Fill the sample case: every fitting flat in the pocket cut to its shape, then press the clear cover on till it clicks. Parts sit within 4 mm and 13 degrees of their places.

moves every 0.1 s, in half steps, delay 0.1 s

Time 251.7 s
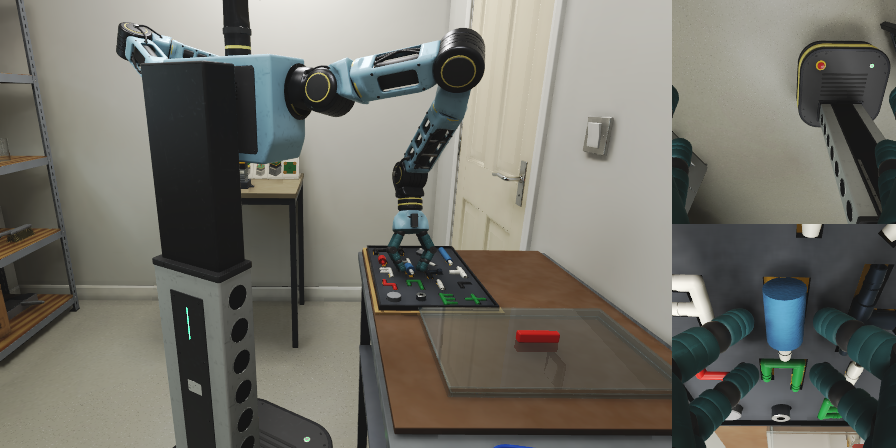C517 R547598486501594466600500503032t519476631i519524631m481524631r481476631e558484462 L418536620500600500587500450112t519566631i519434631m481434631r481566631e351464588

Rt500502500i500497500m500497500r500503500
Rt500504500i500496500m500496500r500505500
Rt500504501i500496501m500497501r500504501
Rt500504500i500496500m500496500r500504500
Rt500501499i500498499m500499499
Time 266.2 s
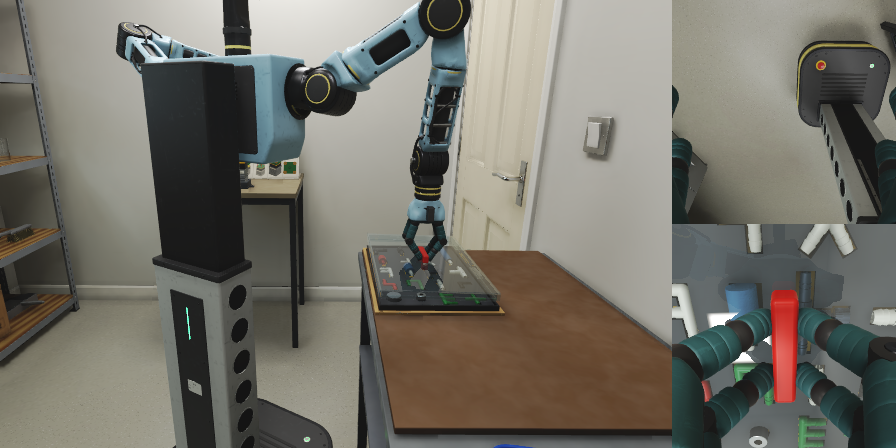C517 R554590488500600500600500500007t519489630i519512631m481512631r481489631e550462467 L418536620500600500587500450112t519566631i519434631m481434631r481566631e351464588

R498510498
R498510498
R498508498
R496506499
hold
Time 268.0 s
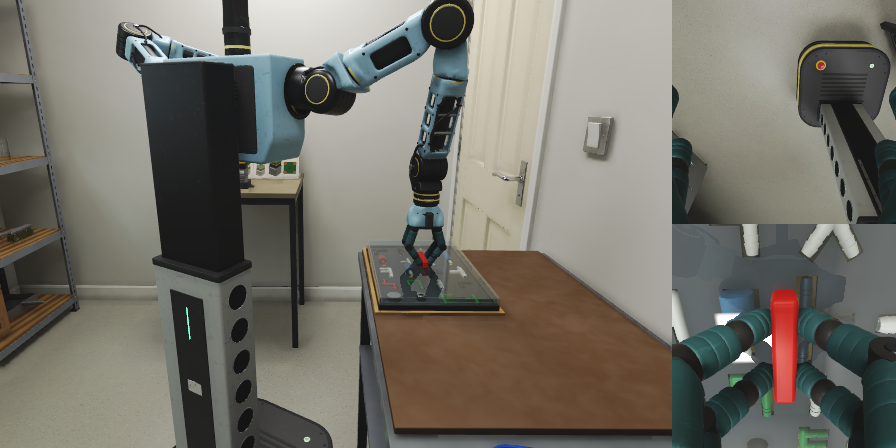C517 R554594488501600500600499500007t519489630i519512631m481512631r481489631e552466464 L418536620500600500587500450112t519566631i519434631m481434631r481566631e351464588

R498518498
R498522498t500525485m500464475
R500524498
R502500498500500500500
hold
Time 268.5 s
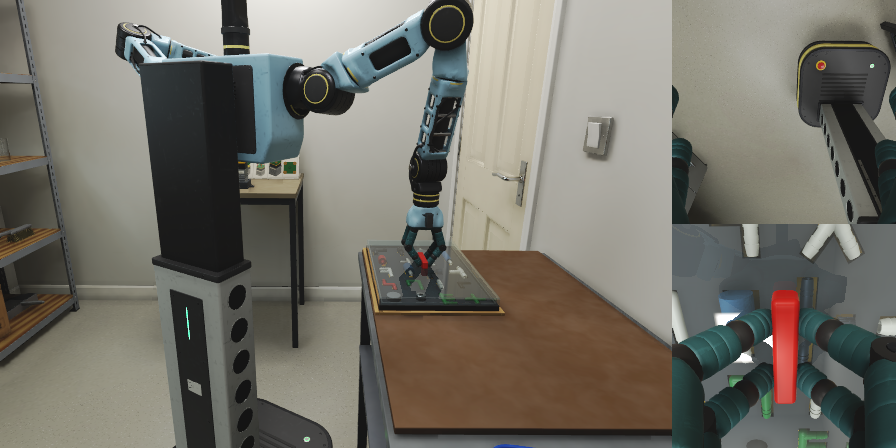C517 R554594488501600500600499500007t519489630i519512630m481512631r481489630e552467464 L418536621500600500586500450112t519566631i519434631m481434631r481566631e351464588

L504498497
hold
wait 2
R500500498
R500498498502500502500
R500494498
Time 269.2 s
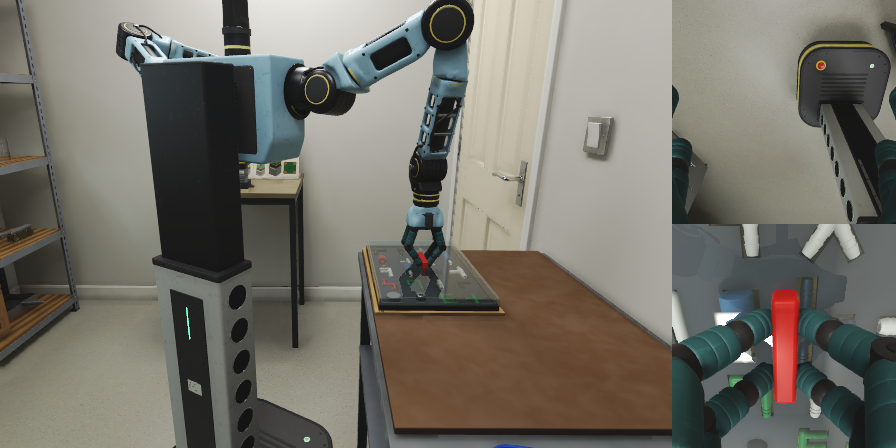C517 R554594488501600500600499500007t519489630i519512630m481512631r481489630e552467464 L418536620500600500587500450112t519566631i519434631m481434631r481566631e351464588

hold
R498492498500500500500
hold
hold
R498492498
hold
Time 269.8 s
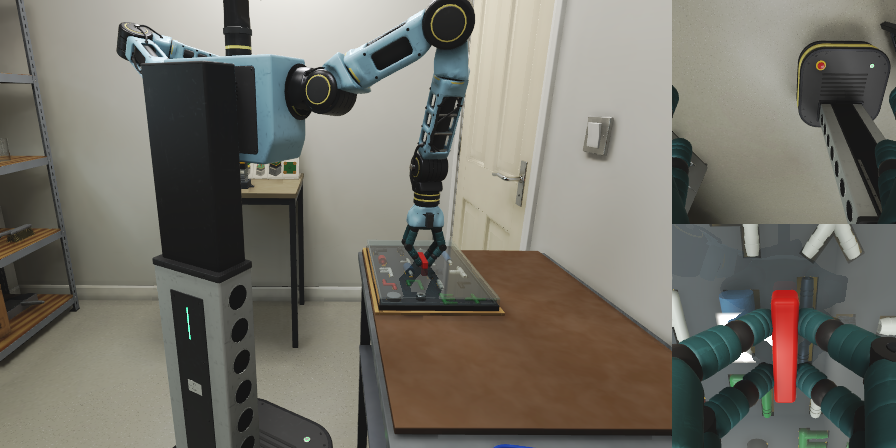C517 R554594488500600500600500500007t519489630i519512630m481512631r481489630e552466464 L419536620500600500587500450112t519566631i519434631m481434631r481566631e351464588

R498492498
hold
R498496498t500513494i500479490m500480490r500520490
R498500498t500501500i500501500m500499500r500499500
R498502498t500498500i500502500m500502500r500498500
Rt500496500i500504500m500504500r500496500
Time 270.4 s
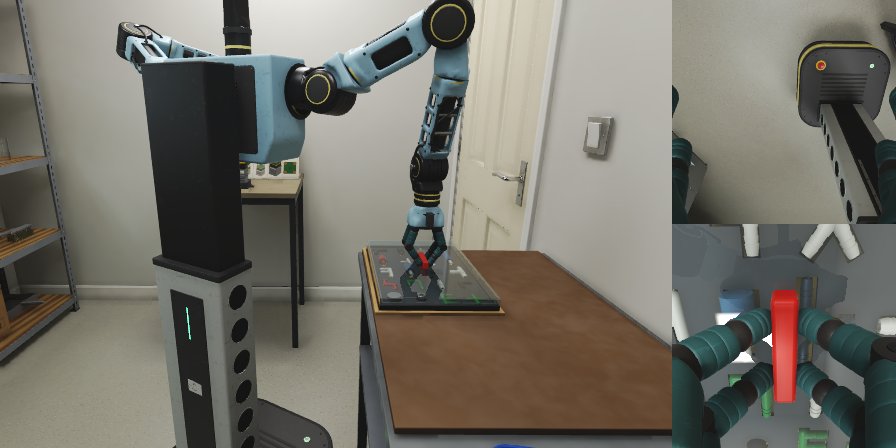C517 R554594488500600500600500500009t519488630i519513631m481513631r481488631e552466464 L418536620500600500587500450112t519566631i519434631m481434631r481566631e351464588

R498498498t500490500i500510500m500510500r500489500
R498488498t500477500i500524499m500524499r500477500
R496470499t500469501i500534499m500535499r500468500
R492450499t500476500i500525499m500525499
R484424499i500513500m500513500e451418535
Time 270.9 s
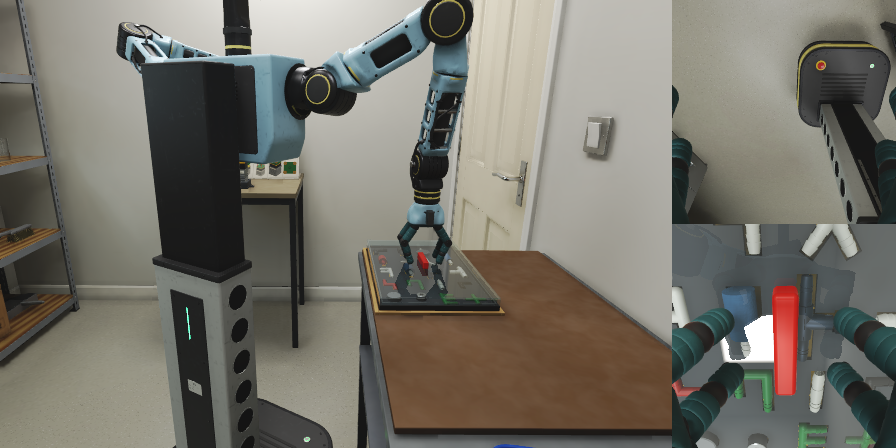C517 R554593488500600500600500500054t519465631i519535631m481535631r481467632e551465465 L418536620500600500587500450112t519566631i519434631m481434631r481566631e351464588

R477408498e431406522
R480424499r500498500
R486456498500500502500
R492484499
hold
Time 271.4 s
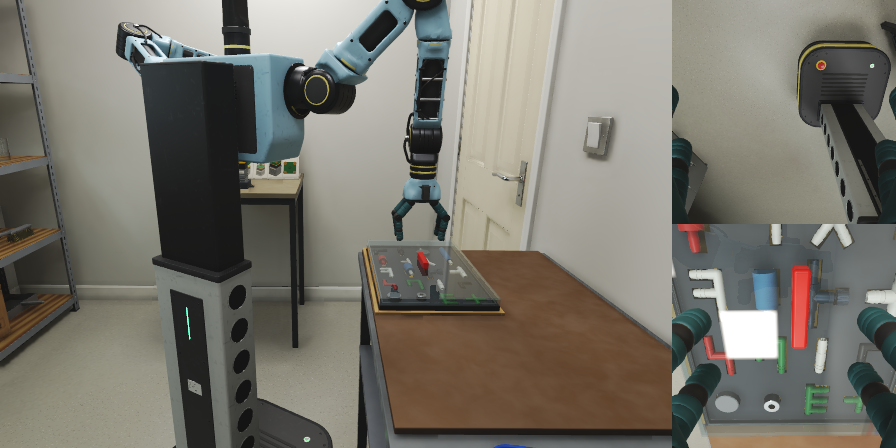C517 R550578488500600500600500500080t519452631i519548631m481548631r481452631e541450469 L418536620500600500587500450112t519566631i519434631m481434631r481566631e351464588

hold
hold
hold
hold
hold
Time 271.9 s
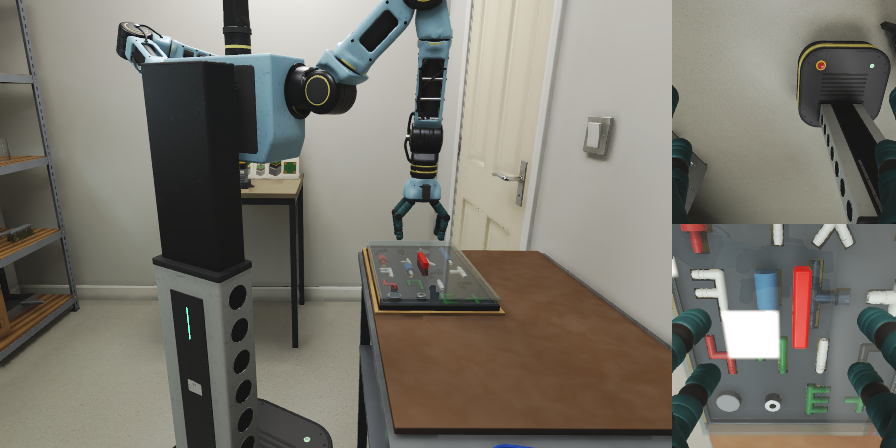C517 R551578488499600500600501500080t519452631i519548631m481548631r481452631e540449469 L418536620500600500587500450112t519566631i519434631m481434631r481566631e351464588

hold
hold
hold
hold
hold
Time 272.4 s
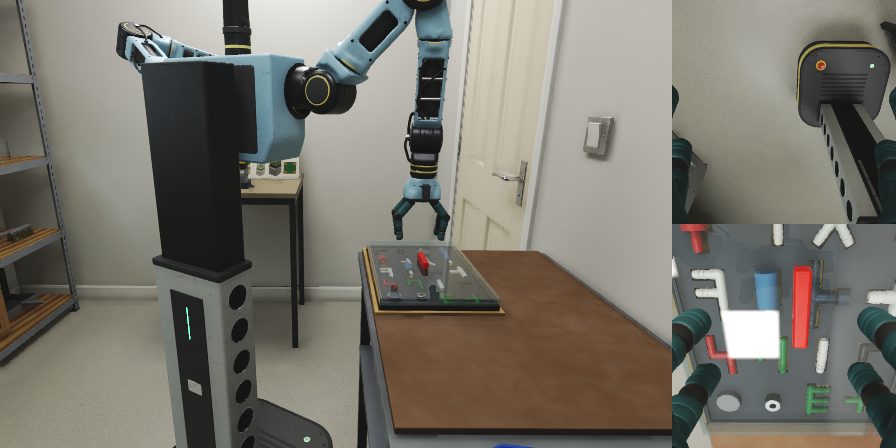C517 R551578488499600500600501500080t519452631i519548631m481548631r481452631e540449469 L418536620500600500587500450112t519566631i519434631m481434631r481566631e351464588

hold
hold
hold
hold
hold
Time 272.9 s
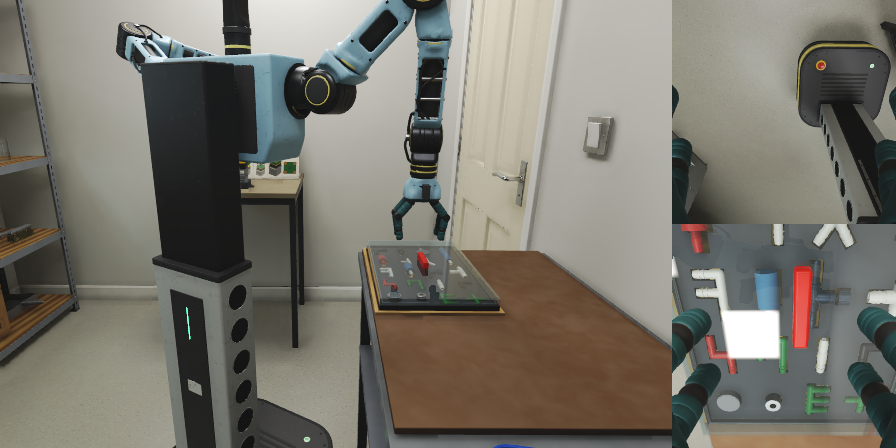C517 R550578488499600500600501500080t519452631i519548631m481548631r481452631e540449469 L418536620500600500587500450112t519566631i519434631m481434631r481566631e351464588

done
